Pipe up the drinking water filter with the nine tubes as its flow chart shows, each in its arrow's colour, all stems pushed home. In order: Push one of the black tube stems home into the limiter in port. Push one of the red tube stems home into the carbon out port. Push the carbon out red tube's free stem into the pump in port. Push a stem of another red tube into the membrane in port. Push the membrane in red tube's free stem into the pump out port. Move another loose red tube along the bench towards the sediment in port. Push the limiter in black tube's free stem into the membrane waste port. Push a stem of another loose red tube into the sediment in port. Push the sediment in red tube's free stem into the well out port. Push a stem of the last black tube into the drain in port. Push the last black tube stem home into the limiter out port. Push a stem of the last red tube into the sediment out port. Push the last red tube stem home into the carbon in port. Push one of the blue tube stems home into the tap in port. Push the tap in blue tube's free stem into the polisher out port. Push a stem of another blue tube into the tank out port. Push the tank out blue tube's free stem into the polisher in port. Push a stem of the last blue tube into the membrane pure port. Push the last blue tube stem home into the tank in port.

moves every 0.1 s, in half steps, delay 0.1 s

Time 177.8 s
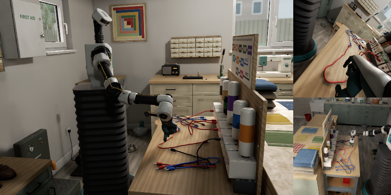C512 R523625576500600500529500596038t515510614i515584615m506544574r490540566l479539560e453559591

R497496503
hold
R495496503499502502500t500504495i501494492
R486494501502508507500t502512492i502488492
R472492499505518512500i502489495
R457490495509528518500t501509496i501491499
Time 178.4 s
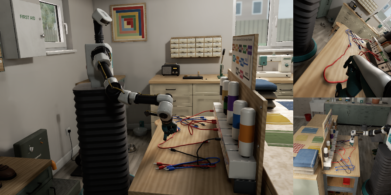C512 R523625576498600500531500595030t515515610i516577609m506544574r490540566l479539560e452559591

R447490494510534522500t501508499
R450490494510534522500i501495500
R459492496511528518500t500501499i501494498m500500499r500500499l500500499
R474494499507516511500t500499500i500498500m500500501r500500499l500500501
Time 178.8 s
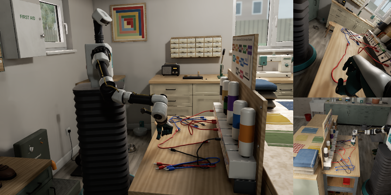C512 R514624575486599508549500587014t517527606i517567608m506544574r490540566l479539560e444556586

Rt500501500m500500501r499500500l500500501
Rt501506498i501494498m500500499r500500499l500500499
R497496503500500500500t502515494i503485493m500500497r500500497l500500497
Rt500500501i500502501m499500500r500500501l501500500
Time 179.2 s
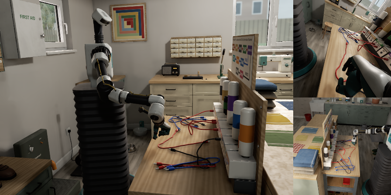C512 R510624575482598512555500583010t517529606i518564607m506543574r490540566l479539560e441554584

Rm500500502r500500502l500500501
R500496503m500500502
hold
hold
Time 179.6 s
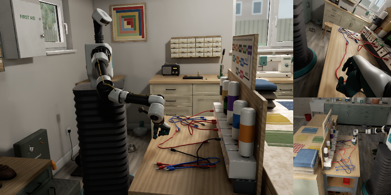C512 R510624575482598512555499583009t517530606i518565608m506543574r490540566l479539559e441554584

B500498502
B501491508
B502481516
B504472525
